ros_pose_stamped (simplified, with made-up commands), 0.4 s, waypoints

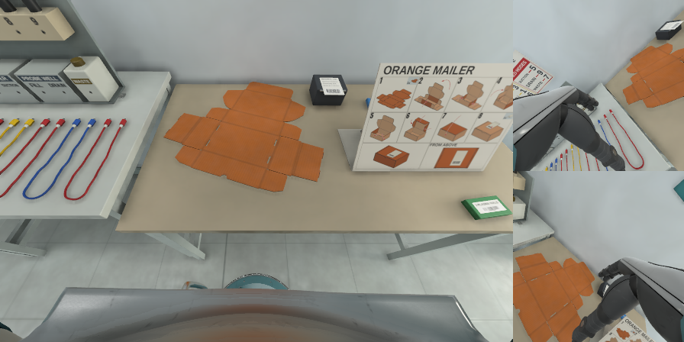R 473 -6 458, 0 0 -100, 100 0 0, 96, tips 15 -12 123, 21 106 124, 4 106 125. L 375 410 388, 0 0 -100, -100 0 0, 96, tips 15 12 123, 21 -106 124, 4 -106 125. Base. Head 1 57. Camera 158 1 501, 55 1 -84, 2 -100 0
right_pose: {position: {x: 0.4728, y: -0.0062, z: 0.4584}, orientation: {x: -0.707, y: -0.707, z: 0.001, w: 0.001}}
right_gripper: {position: 0.0960}
right_thumb: {thumb_x: 0.0150, thumb_y: -0.0120, thumb_z: 0.1231}
right_index: {index_x: 0.0212, index_y: 0.1056, index_z: 0.1243}
right_middle: {middle_x: 0.0040, middle_y: 0.1063, middle_z: 0.1253}
left_pose: {position: {x: 0.3755, y: 0.4096, z: 0.3885}, orientation: {x: 0.708, y: -0.707, z: 0.001, w: 0.001}}
left_gripper: {position: 0.0960}
left_thumb: {thumb_x: 0.0151, thumb_y: 0.0120, thumb_z: 0.1231}
left_index: {index_x: 0.0212, index_y: -0.1057, index_z: 0.1242}
left_middle: {middle_x: 0.0041, middle_y: -0.1062, middle_z: 0.1253}
base: {forward: 0.0000, left: 0.0000, turn_left: 0.000}
head: {pan: 0.017, tilt: 0.991}

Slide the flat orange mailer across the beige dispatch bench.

left_pose: {position: {x: 0.4375, y: 0.4719, z: 0.3179}, orientation: {x: 0.734, y: -0.657, z: 0.130, w: 0.116}}
base: {forward: 0.0000, left: -0.0001, turn_left: 0.000}
